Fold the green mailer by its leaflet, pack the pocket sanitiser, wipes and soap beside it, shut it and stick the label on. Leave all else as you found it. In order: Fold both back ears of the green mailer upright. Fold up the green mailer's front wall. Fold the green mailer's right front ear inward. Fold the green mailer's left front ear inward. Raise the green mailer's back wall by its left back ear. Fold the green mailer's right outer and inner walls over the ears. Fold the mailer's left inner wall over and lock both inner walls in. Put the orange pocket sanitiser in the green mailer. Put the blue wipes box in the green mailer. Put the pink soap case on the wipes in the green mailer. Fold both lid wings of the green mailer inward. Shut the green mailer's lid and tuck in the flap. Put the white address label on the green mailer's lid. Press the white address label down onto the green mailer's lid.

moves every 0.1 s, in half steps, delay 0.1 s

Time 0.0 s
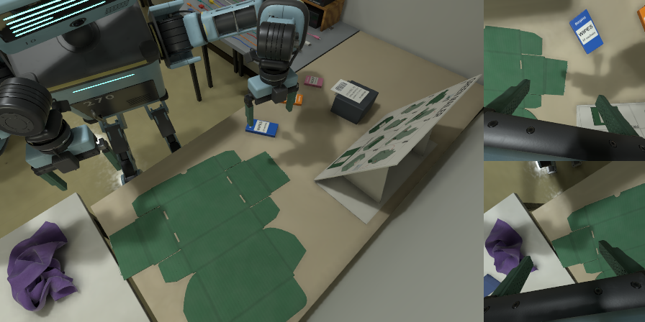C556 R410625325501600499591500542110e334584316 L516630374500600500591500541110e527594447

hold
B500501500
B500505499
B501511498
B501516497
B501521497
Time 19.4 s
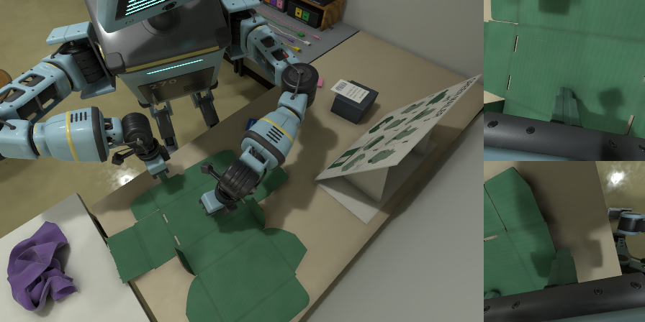C556 R434674351509599486448516584000e358600337 L473676323458591501577535553000e535618387

R518452470480500486500
R526452459486500483500
R533460448490500479500e478488509
R536476440497498480500
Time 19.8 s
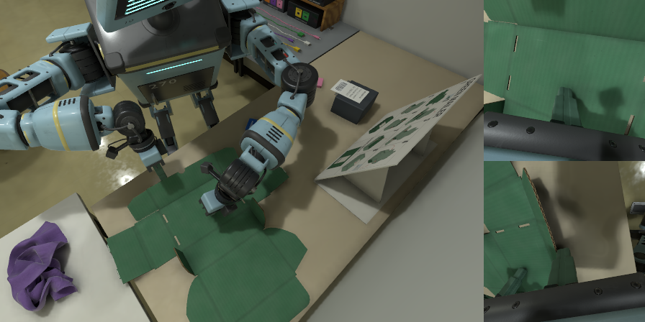C556 R439664343523594475451534580000e354596338 L473676323458591501577535553000e535618387

R536494437504498484500
R534510439507498484500
R531524441505498486500
R527536449504500493500
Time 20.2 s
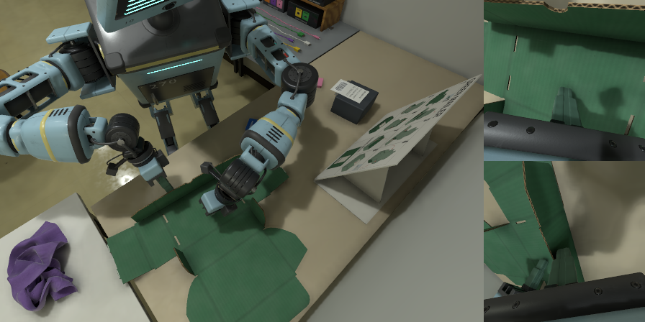C556 R446665332533592479453535581000e352601338 L473676323458591501577535553000e535618387

R523542459504500501500
R515544470507500504500e530516490
R508542480510500507500e525512491
R504542484513500510500e525514491
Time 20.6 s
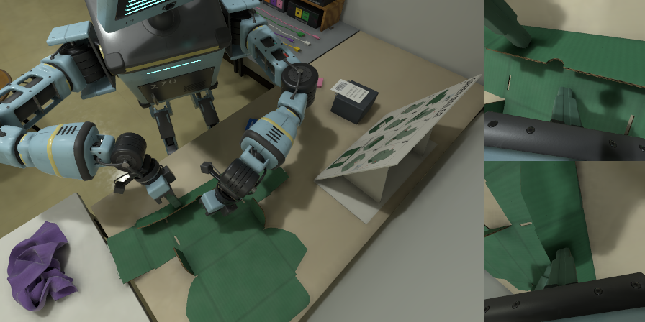C556 R450670326531594484452530582000e357603336 L473676323459591500577535553000e535618387

R503546486513500510500e524514493
R503542489e514516494
R501540490e510514496
Re510518496 L497518506506502500500
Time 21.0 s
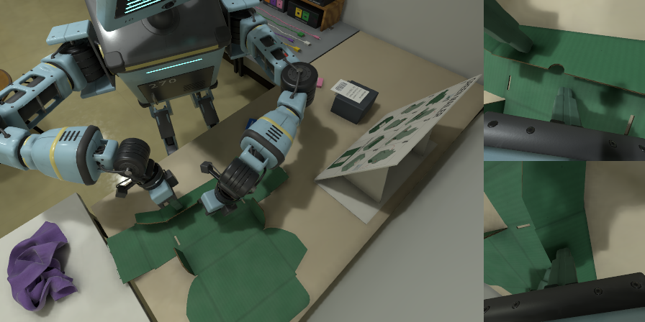C556 R450671326529595487451526583000e359603336 L473676323459591500577535553000e535618387

R500538492506500503500
hold
hold
hold
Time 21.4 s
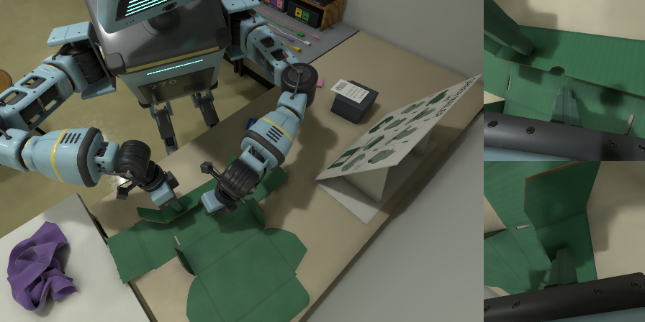C556 R450672325529595488451526583000e359604335 L473676323458591501578535553000e535618387

hold
hold
hold
hold
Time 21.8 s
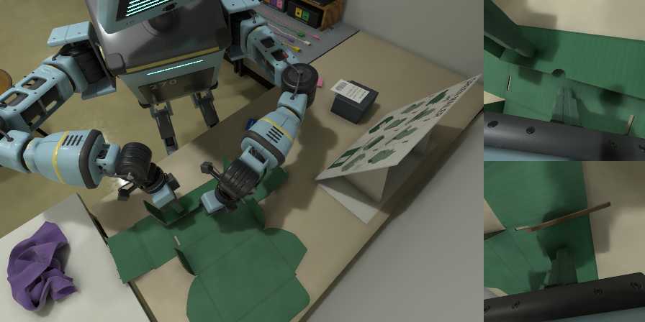C556 R451673325529595488451526583000e359605335 L473676323458591501578535553000e535618387

hold
R496520499
R493516499
R477492506503496503500
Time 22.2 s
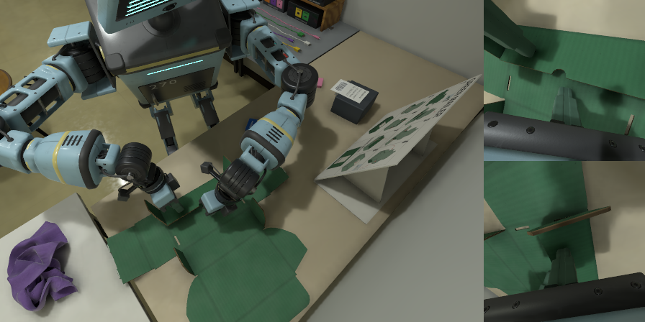C556 R451673325529595488451526583000e359604335 L473676323458591501578535553000e535618387

R459466516504494504500
R451458528509496506500
R448468542511498508500e461476518
R436494555509498508500
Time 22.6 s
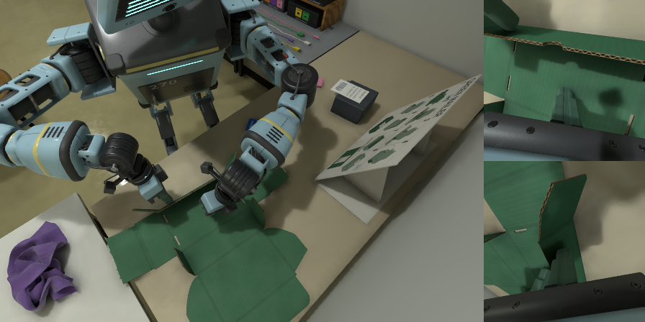C556 R439665332525597494447519582000e350601339 L473676323458591501578535553000e535618387

R418522562502500507530
R403540551500500506500
R403544526499500504500
R419540480493502504500e433520541
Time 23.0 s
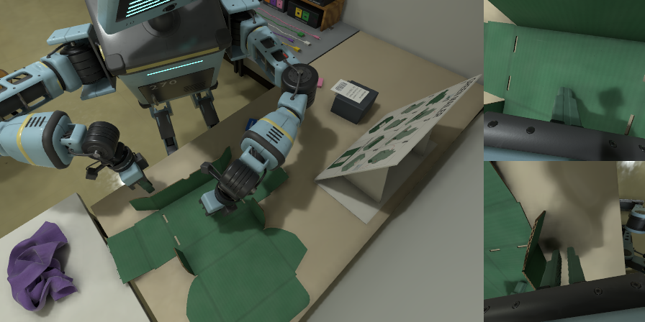C556 R419673341522597492446519582030e333605347 L473676323458591501578535553000e535618387

R445528439487502504500
R487516421489500503500
R523508422
R546502436501500501500
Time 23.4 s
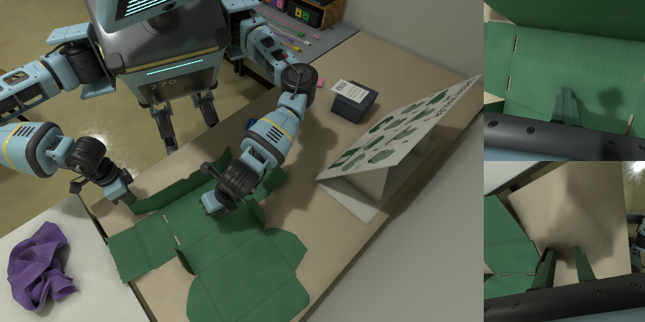C556 R417676326520597486446523581030e332607348 L473676323458591501578535553000e535618387

R553498454506500503534e564488462
R553490482513500504500e559486468
R552484506520498502500e556488474
R556484520517498503500e556486476
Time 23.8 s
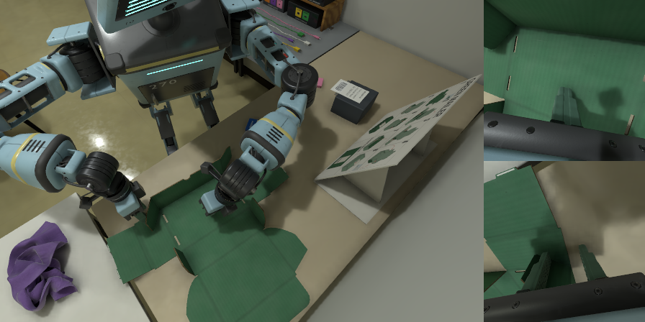C556 R428674322518598496445513583062e345604341 L473676323458591501578535553000e535618387

R561488526511500503500
R557494533510500504500
R547498535510498507476
R533502532510498507500
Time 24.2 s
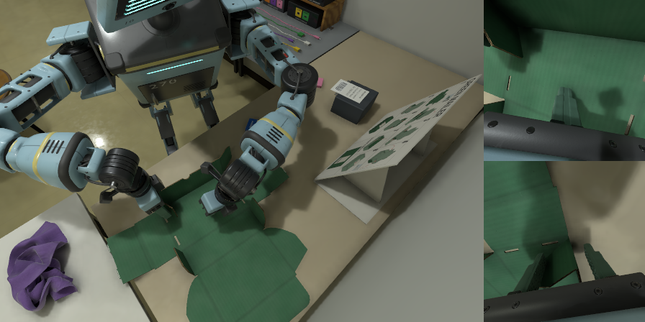C556 R440672329514599504445505583058e357603336 L473676323458591501578535553000e535618387

R520504525509500506460
R510504518506500500472
R506502514504500496485
R509498511503500494500
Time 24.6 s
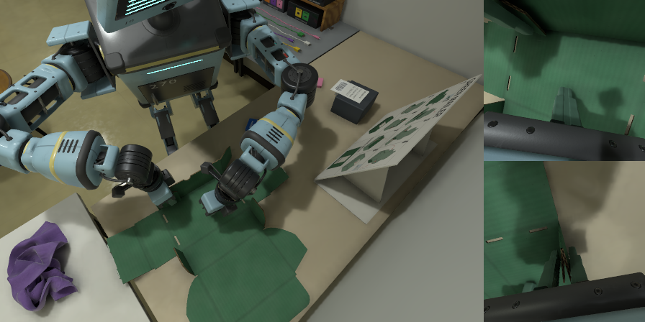C556 R443672333513599509444500583015e361603335 L473676323458591501578535553000e535618387

R517494511504500493500
R537492525507500490500e517496497
R550496537508500491515
R533516532508498497500
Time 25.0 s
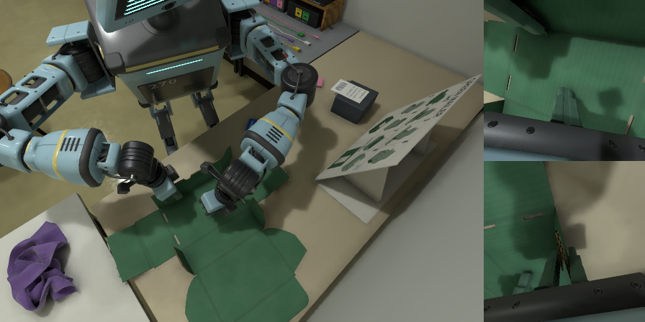C556 R450671339519597512445500583021e364603335 L473676324458591502578534553000e535618387

R509536517510498501500
R496536504509498503500
R494524500507500504500
R497512500
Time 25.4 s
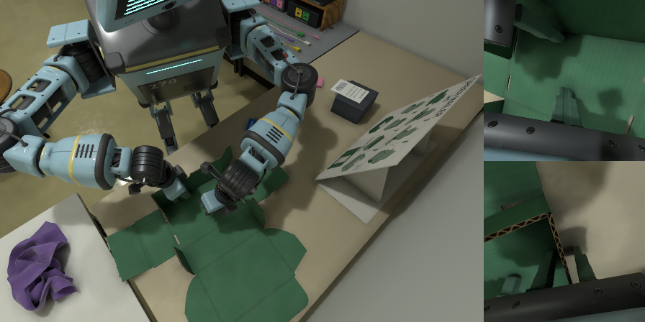C556 R451677341517597518444495583030e366607334 L473676324458591502578534553000e535618387

hold
hold
hold
hold
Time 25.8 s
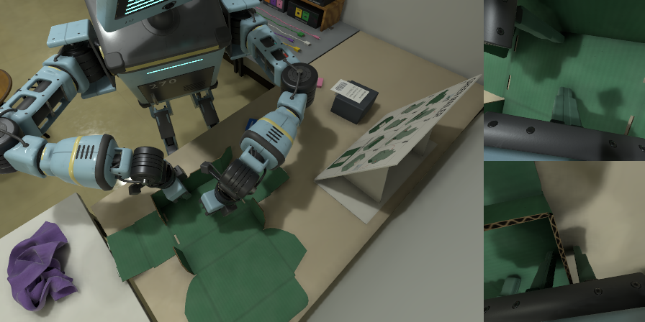C556 R451677341517597518444495583030e366607334 L473676324458591502578535553000e535618387

hold
L507480504
L517444508501504499500
L529432525493522496500
L536446546486542492500e543458528
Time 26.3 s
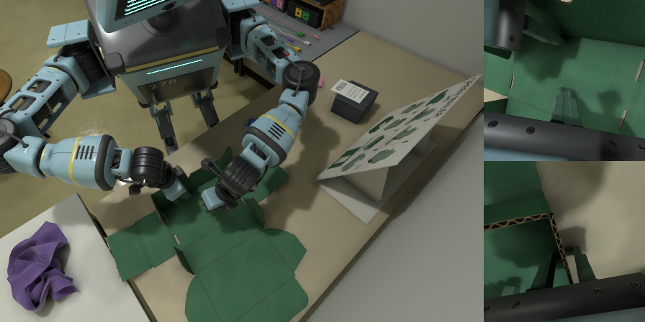C556 R451677341517597518444495583030e366607334 L476667327460592503582534546000e539613389

L538456553483550489500
L536458555483552489530
L538460556484552490500
L535460556484552490500
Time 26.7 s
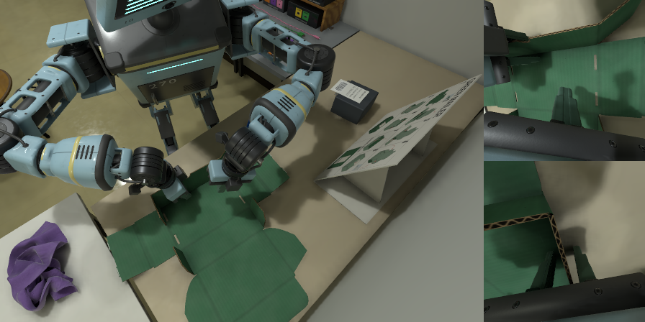C556 R451677341517597518444495583030e366607334 L483659337468595504594531512005e548606396

L524466556483552489500
L509472556483552489500e527474529
L491484558484552490500e519480521
L474494561484552490500e509488511
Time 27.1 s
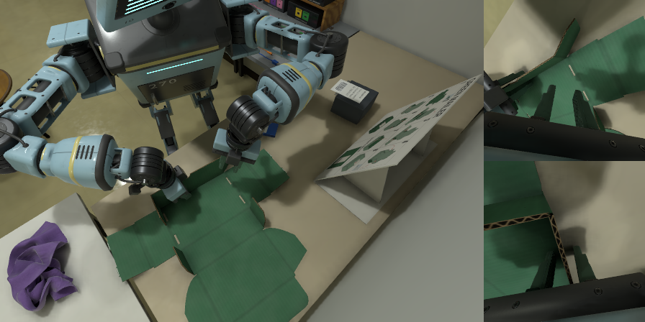C556 R451677341517597518444494583030e366607334 L487652350477597502593522471030e554601402

L463500561484552490500e500488503
L460500562484550490500
L457504564484550490500
L457510564481550490500
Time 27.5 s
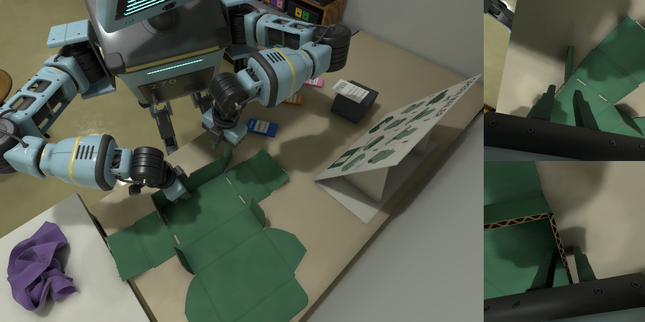C556 R451677341517597518444494583030e366607334 L479652364485599497575510435030e554599402

L459534563481540488500
L466562559480524486500e476504476
L485590538480510486500e477522478
Re504500499 L510602515481502485500e483536481
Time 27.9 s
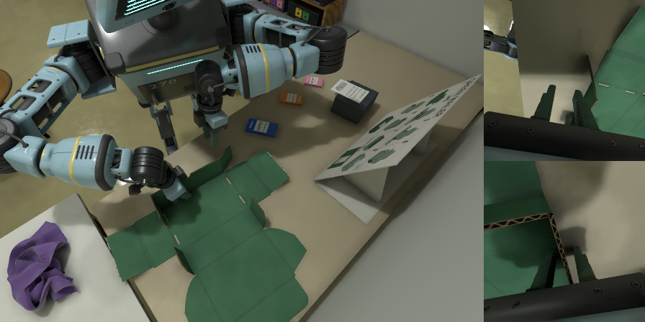C556 R451677341517597518444495583030e366608334 L471662377493599485556491418030e549601398

L548576508487500485500
L578540503493498485500
L579516479497498489500
L564506448
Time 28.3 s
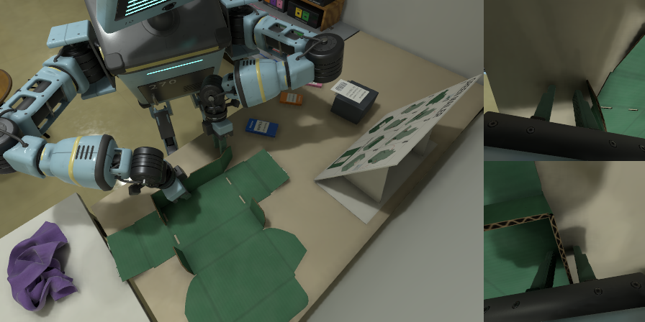C556 R451677341517597518444494583030e366607334 L483675378504597477555478419030e555605402

L543502433503500500500e516498518
L523498433504500504534e501494504
L495490442506502511500
L472484454507502518500
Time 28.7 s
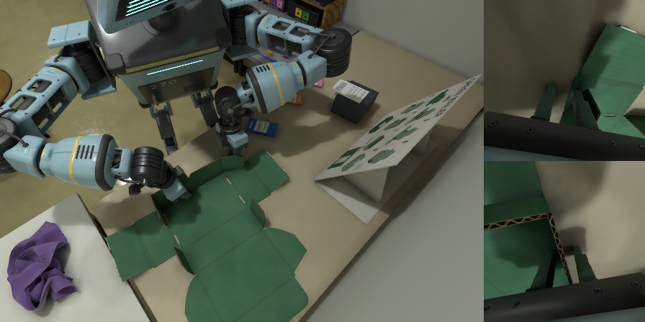C556 R451677341517597518444494583030e366607334 L490675363501598480555482419047e557604405

L460484455509500517500
L454486453509500508500
L447492460509502506500
R497510500 L446498470510502507476
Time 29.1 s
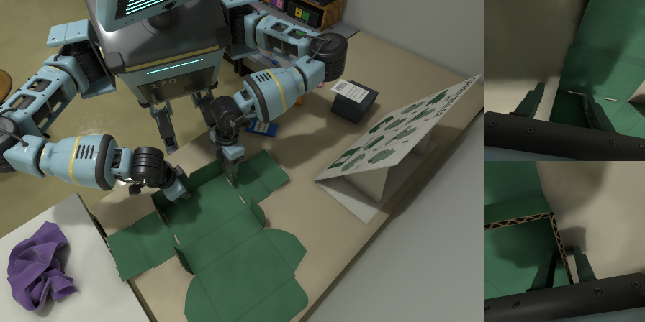C556 R451677341517597518444494583030e366607334 L481672355493599486556492418064e550606398

L457502481510500507500
L469504489506500506460e474502481
L477504498503500506469
L486502500499500504480
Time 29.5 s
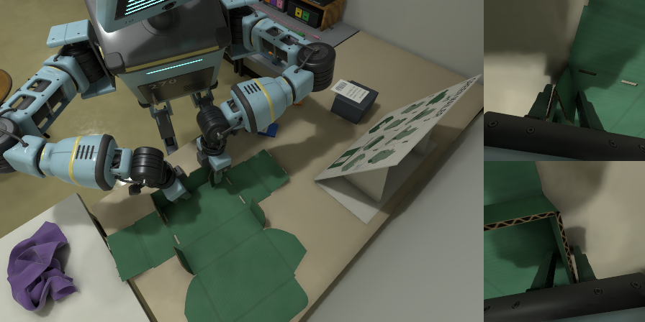C556 R451677341517597518444494583030e366607334 L473672351489599492556500417026e544607393

L493498499
L497492500
L500464500
L507434501
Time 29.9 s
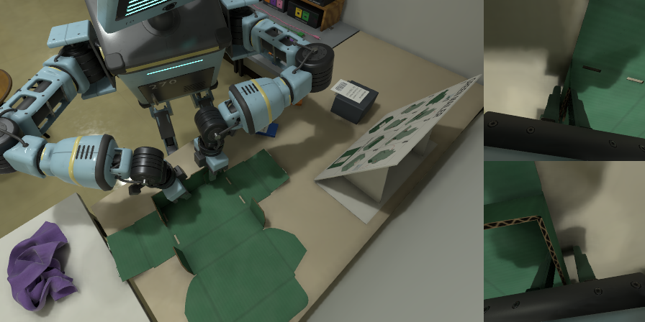C556 R451677341517597518444494583030e366607334 L472671351488599491556500417014e545606393

L514416505
R499504499e500504500 L518418504504498499523e506452514
R496468499499500501500e497478503 L528450488510480496500
R496424496493500502500 L538488470513460496500
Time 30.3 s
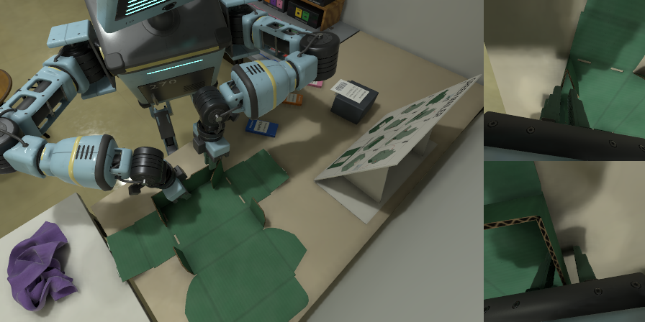C556 R451676341517597519444494583030e366605334 L475654352488599492558501418021e546597396

R491392492487500502500 L543506464514450497500
R483390483487504504500 L546506461514448497500
R465430461494526506500e471456516 L543506461514448497500
R451476436500548506500 L542506460514450497500e489500492
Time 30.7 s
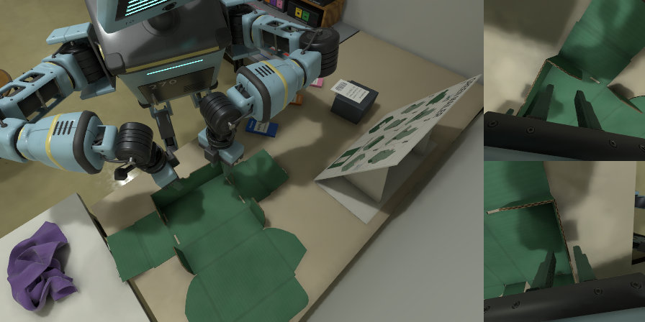C556 R447654336515598509451500587030e361594337 L485654343492600500586507450036e545598395

R444500426503556503500 L542506460515450495500e484498490
R442502425503558503500 L543506461515450495500e483502489
R442502427503560506500 L543506464514450497500e486506486
R444498426501558504470 L542502462513450498500e483504486
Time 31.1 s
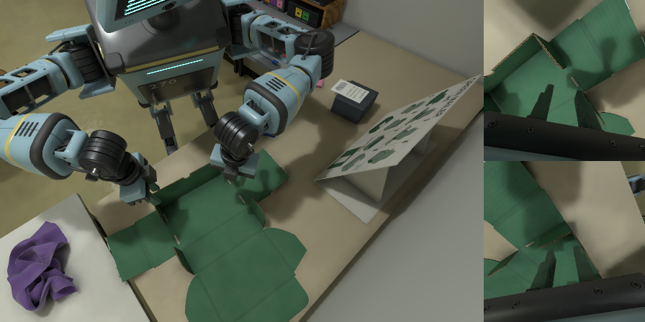C556 R436654322516599505487497599030e352594340 L494655335493599508598508482036e542599393

R444502426503558503500 L540504461514450497500
R442504427503558503500 L537502458514450497500
R442514430501558504500 L537504458514450497500
R445520433501558504500 L535502458513452496500
